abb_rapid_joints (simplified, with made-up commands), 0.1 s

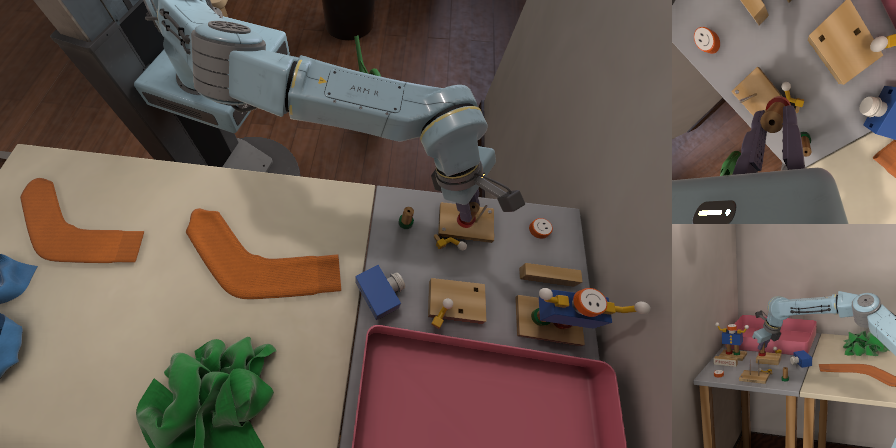R joints 41 70 67 60 126 -70 49, 776 -214 130, 41 -10 -91, -23 -97 0, 18. Torso joints 461. Camera 712 -565 701, -22 38 -90, 91 40 -5
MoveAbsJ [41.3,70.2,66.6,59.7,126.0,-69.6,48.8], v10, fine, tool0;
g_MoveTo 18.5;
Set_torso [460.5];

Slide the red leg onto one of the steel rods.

MoveAbsJ [36.8,71.7,68.4,54.1,127.8,-72.0,43.1], v300, fine, tool0;
g_MoveTo 0.0;
Set_torso [459.2];
